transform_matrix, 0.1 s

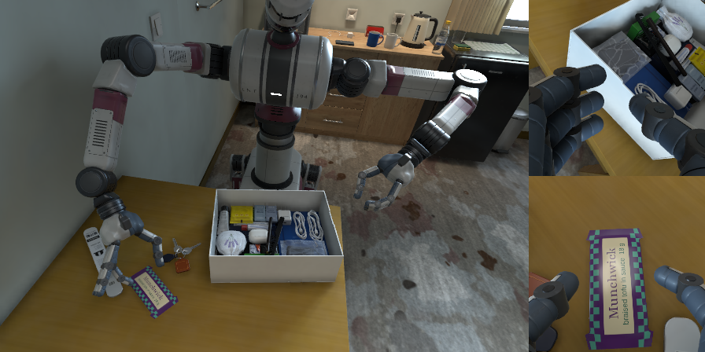R 774 -234 68, 46 57 -68, 81 -59 5, 60, tips 0 -40 145, 23 101 130, 0 38 147, -23 101 130. L 540 278 184, 54 -63 -56, -61 -75 26, 19, tips 0 19 145, 23 -17 146, 0 -18 147, -23 -17 147. Camera 1181 72 726, -78 -7 -62, -14 99 6
right matrix: 0.372 0.805 0.462 0.774 0.573 -0.591 0.568 -0.234 0.730 0.053 -0.681 0.068; gripper: 0.060; thumb: 0.000 -0.040 0.145; index: 0.023 0.101 0.130; middle: 0.000 0.038 0.147; ring: -0.023 0.101 0.130
left matrix: 0.579 -0.611 0.540 0.540 -0.202 -0.749 -0.630 0.278 0.790 0.256 -0.558 0.184; gripper: 0.019; thumb: 0.000 0.019 0.145; index: 0.023 -0.017 0.146; middle: 0.000 -0.018 0.147; ring: -0.023 -0.017 0.147

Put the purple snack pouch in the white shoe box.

right matrix: 0.373 0.804 0.462 0.776 0.572 -0.592 0.568 -0.233 0.730 0.053 -0.681 0.063; thumb: 0.000 -0.039 0.144; index: 0.023 0.103 0.129; ring: -0.023 0.103 0.129
left matrix: 0.579 -0.611 0.540 0.540 -0.202 -0.749 -0.631 0.279 0.790 0.256 -0.558 0.184; thumb: 0.000 0.020 0.145; ring: -0.023 -0.018 0.147
